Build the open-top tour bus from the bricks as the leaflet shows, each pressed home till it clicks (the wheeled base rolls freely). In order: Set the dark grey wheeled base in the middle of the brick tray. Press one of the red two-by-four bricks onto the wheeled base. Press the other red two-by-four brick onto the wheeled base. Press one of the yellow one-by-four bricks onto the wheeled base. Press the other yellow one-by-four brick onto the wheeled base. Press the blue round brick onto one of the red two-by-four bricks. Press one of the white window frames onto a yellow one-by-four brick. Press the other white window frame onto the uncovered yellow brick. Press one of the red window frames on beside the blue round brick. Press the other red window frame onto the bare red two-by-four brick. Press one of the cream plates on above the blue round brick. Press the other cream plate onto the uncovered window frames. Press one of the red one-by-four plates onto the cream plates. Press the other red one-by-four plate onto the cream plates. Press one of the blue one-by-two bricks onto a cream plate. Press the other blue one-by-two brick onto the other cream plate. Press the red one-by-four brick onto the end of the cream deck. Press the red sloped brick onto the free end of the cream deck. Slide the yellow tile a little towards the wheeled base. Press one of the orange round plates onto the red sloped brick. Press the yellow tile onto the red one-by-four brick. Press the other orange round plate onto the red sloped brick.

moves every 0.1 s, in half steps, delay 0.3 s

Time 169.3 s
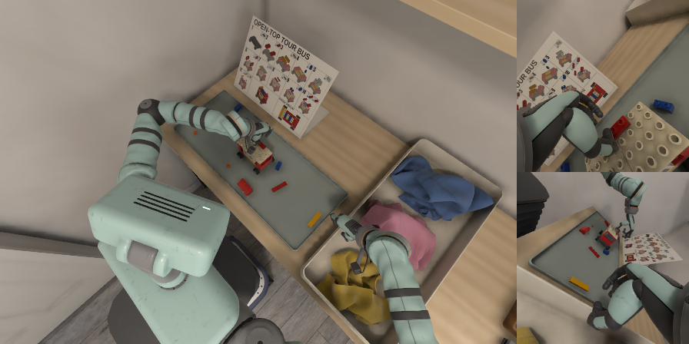C567 R555692278499600503450497586015t514520590i514558592m505537563e566639186 L496695361500600500425500434014t514479589i514441592m505464562e406658367

R484490517 L499506502t499502504
R466484535 L499500502t499503504
R450484552 L497492503t499503504
R436488563 L496484500
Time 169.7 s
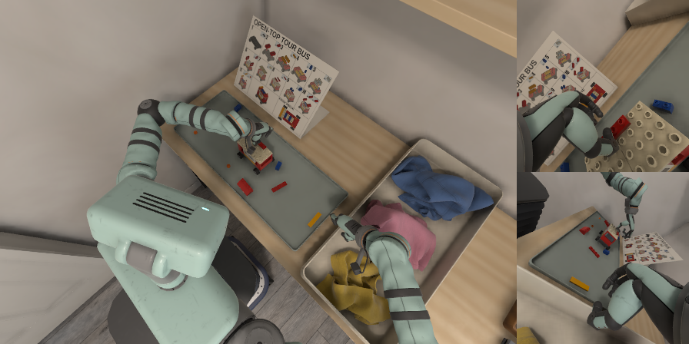C567 R555692278499600503450497586015t514520590i514558592m505537563e566639186 L496695361500600499424500434014t515479588i514441592m505464562e406659367

R430494567 L496478498
R428500566e507502585 L496474500t500500499
R430506565 L488476516500490500500t500498498
R432514566 L477482536500478500500
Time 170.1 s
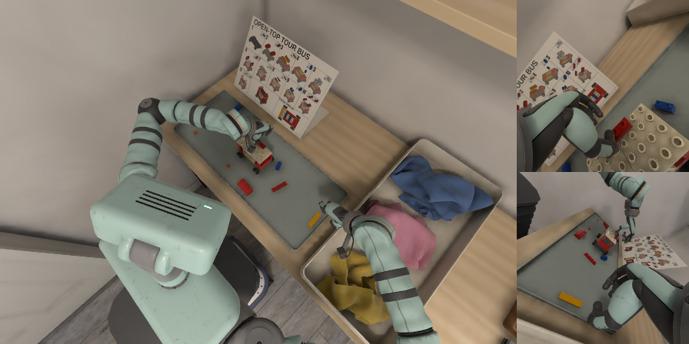C567 R547690287498600502450497586015t514520590i514558592m505537563e568640197 L496694362500600500425499434015t514480592i514441592m505464562e406657367

R434522566 L473484545500472500500
R436530563 L470488546500468500500
R440540558 L471490544502464501500
R444548555 L473490545502464501500
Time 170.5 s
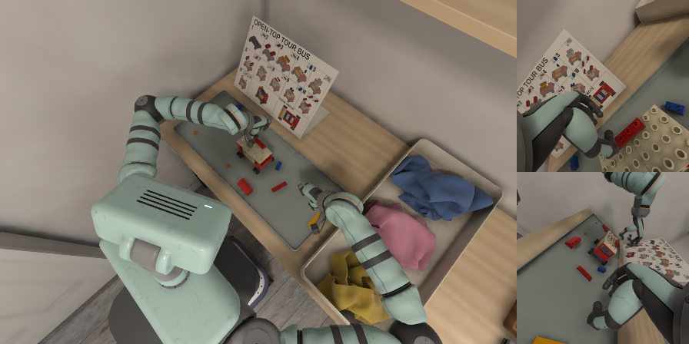C567 R532691302499600502450498586015t514520590i514558592m505537563e569641216 L494690365500600500428500430016t514481591i514441592m505464562e404654368

R452558546 L473492545500464500500
R464564534 L473492545500464500500
R478556519 L473494545502464501500
R490544507 L473496545502464501500
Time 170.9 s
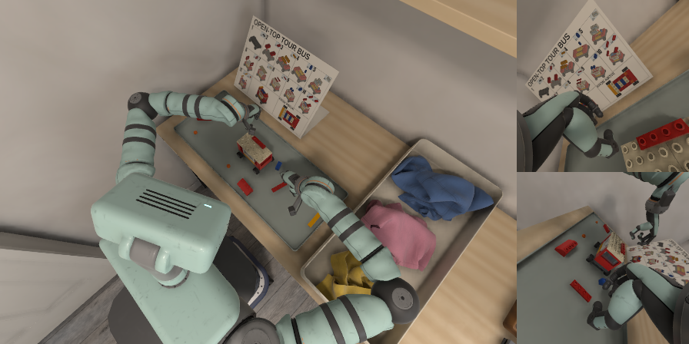C567 R517701318499600502450498586015t514520590i514558592m505537563e565646234 L487688377500600500451500413015t514480591i514441592m505464562e402650367

R498524499 L474496543502466501500
R499506497 L474496543502466501500
L471498544500464500500
L471502544500464500500
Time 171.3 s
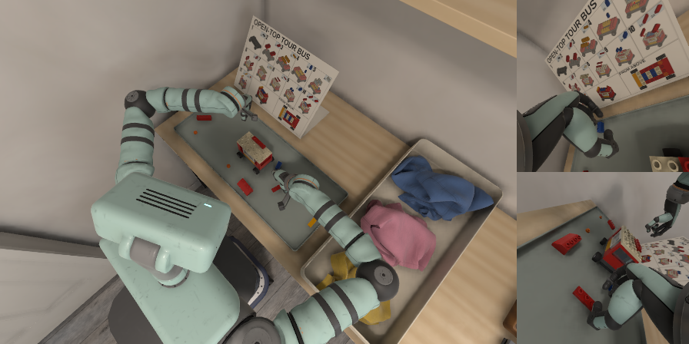C567 R511713323499600502450497586015t514520590i514558592m505537563e562655241 L481687387500600500477500403015t514480591i514441592m505464562e400648367

L473502545502464501500
L473502545502464501500
L474504543502466501500
L474506541502466501500
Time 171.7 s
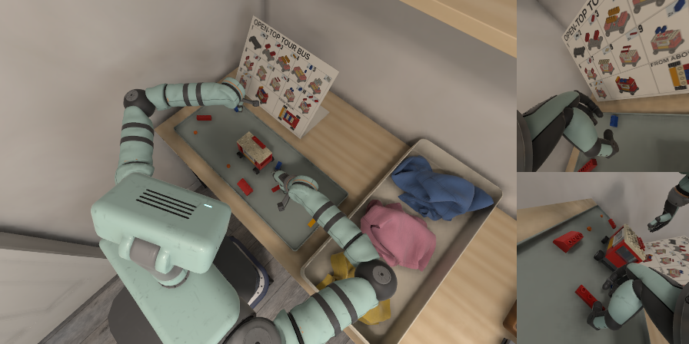C567 R511714323499600502450497586015t514520590i514558592m505537563e562656241 L476688396500600499500499400015t514480591i514441592m505464562e401647367

L474506543502464501500
L474508543500464500500
L474512541500466500500
L474514541502466501500
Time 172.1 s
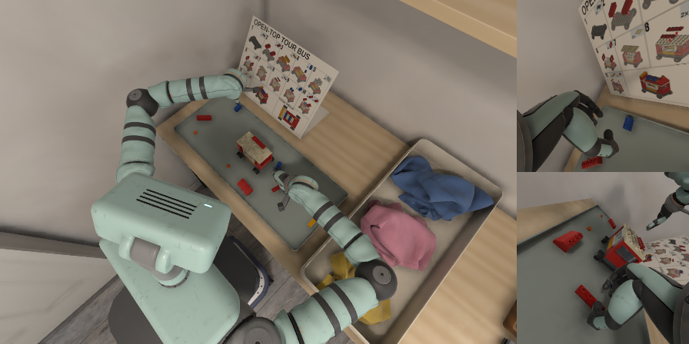C567 R511714323499600502450497586015t514520590i514558592m505537563e562656241 L469690408500600500530500405015t514480591i514441592m505464562e403647367

L475520539503464499500
L478526534503466499500
L484530526502470501500
L488530516502476501500
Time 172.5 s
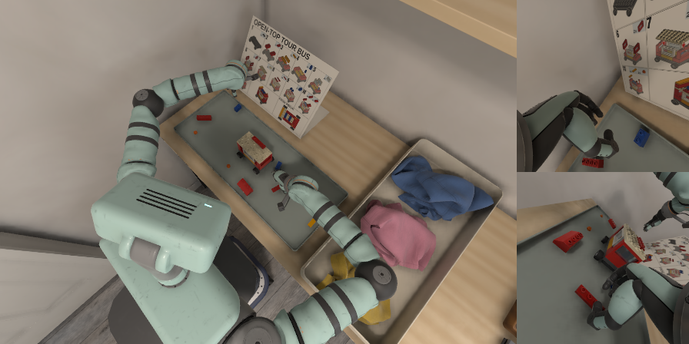C567 R511714323499600502450497586015t514520590i514558592m505537563e562656241 L464692417500600499552499415015t514480591i514441592m505464562e408648368

L493518506502486501500
hold
hold
hold
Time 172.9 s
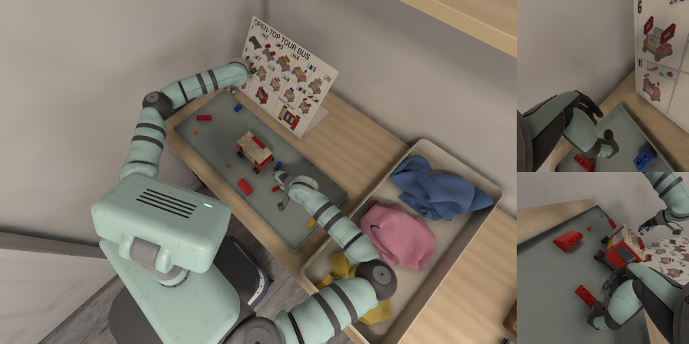C567 R511714323499600502450497586015t514520590i514558592m505537563e562656241 L460699425500600499571500430015t514480591i514441592m505464562e413652368

hold
hold
R502498496 L502496496
R503498495
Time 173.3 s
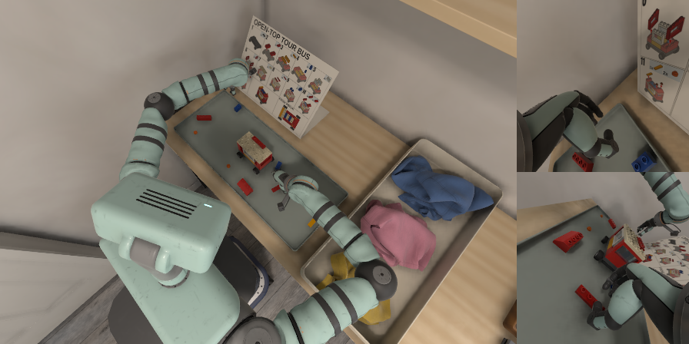C567 R511714323499600502450497586015t514520590i514558592m505537563e562656241 L460701425500600500574500433015t514480591i514441592m505464562e414652368

L500494496
L500494496
hold
hold
R498512499500502500500
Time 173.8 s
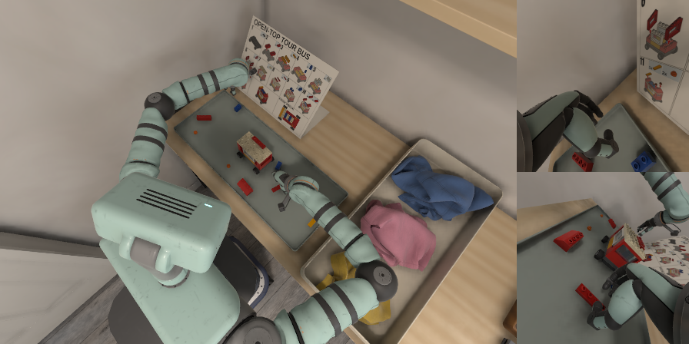C567 R512714323499600502450497586015t514520590i514558592m505537563e562656241 L460701425500600500574500433015t514480591i514441592m505464562e414652368

R498528499
R499526497
R499518497
R499510497
R499506497
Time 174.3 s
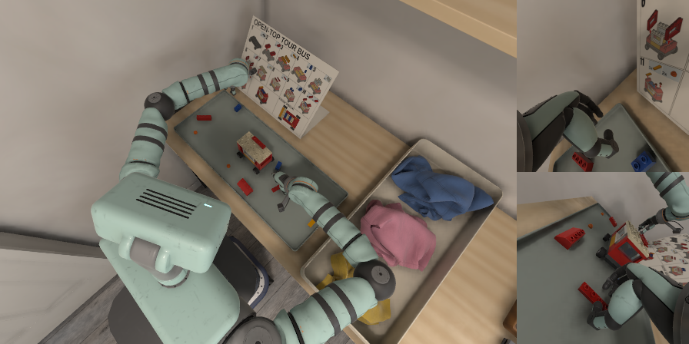C567 R512717323499600502450497587015t514520590i514558592m505537563e562658241 L460701425500600500574500433015t514480591i514441592m505464562e414652368

hold
hold
Rt500503500i500497500
Rt501505500i501495500
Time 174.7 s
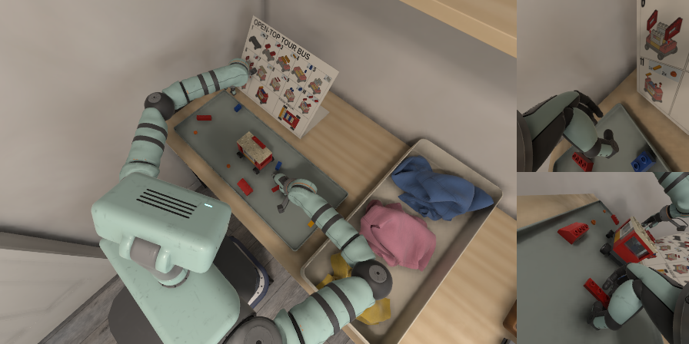C567 R511721323499600502450497587015t514520590i514558591m505537563e561660241 L460701425500600500574500433015t514480591i514441592m505464562e414652368

hold
Ri501495500
Ri500495500
Rt500502500i500495500
Rt500502500i500495500
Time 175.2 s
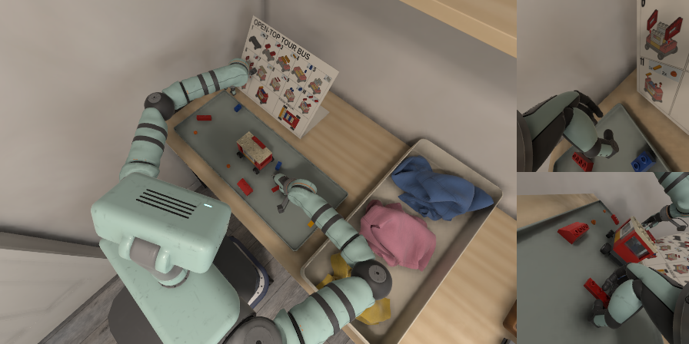C567 R511721323499600502450497587010t514523590i515555591m505537563e561660241 L460701425500600500574500433015t514480591i514441592m505464562e414652368

Rt500499500i500499500
Rt500502498i500497498m500500498
Rt501506497i501495497m500500497
Rt501507497i501494497
